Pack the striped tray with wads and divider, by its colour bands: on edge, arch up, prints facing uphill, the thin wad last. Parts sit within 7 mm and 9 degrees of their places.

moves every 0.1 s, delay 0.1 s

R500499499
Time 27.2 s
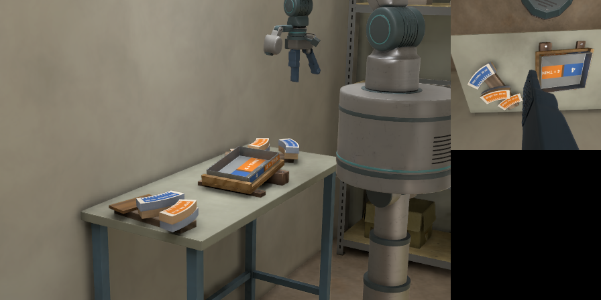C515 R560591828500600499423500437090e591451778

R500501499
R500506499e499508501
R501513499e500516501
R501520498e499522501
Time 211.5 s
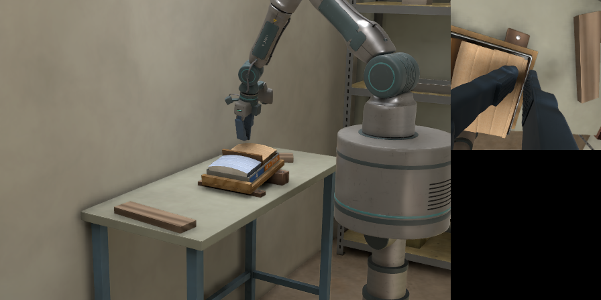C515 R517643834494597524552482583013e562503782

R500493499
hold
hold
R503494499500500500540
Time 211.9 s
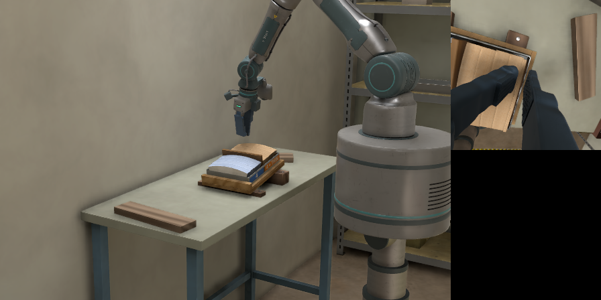C515 R517641833495597524552482583013e564501780

R505489498500500500540
R509479497500500500540
R512471495500500500540
R514466494500500500534
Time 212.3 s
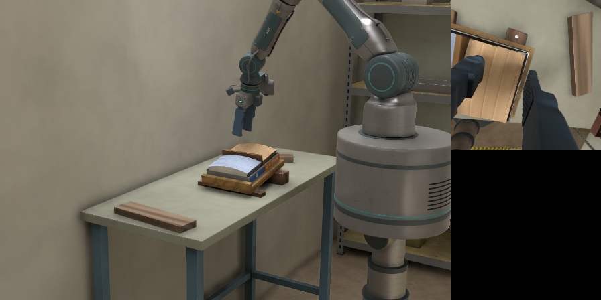C515 R519635833495597524552482584061e566498778

R514466494
R511474496
R507483498
R503492499
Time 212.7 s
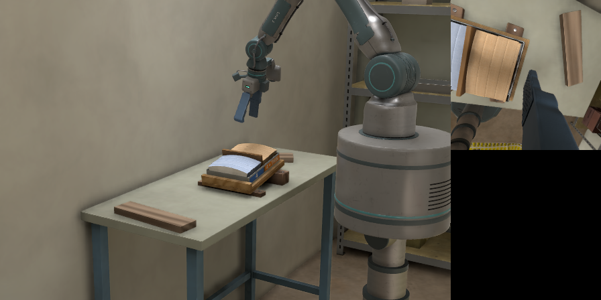C515 R524623831494597524552482584090e574489772

hold
R501498499
hold
hold
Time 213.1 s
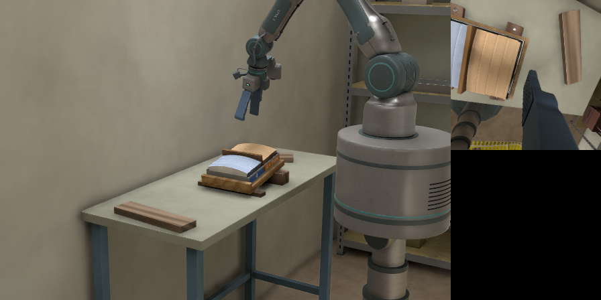C515 R524622831495597524552482584090e576488772

hold
hold
hold
hold
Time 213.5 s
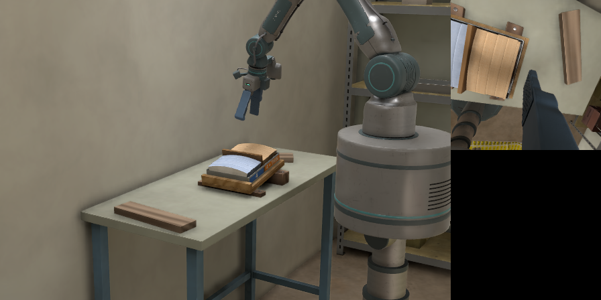C515 R524622831495597524552482584090e576488772

hold
hold
hold
hold
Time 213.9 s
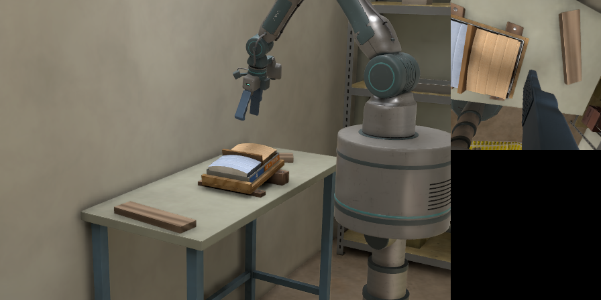C515 R524622831495597524552482584090e576488772

done
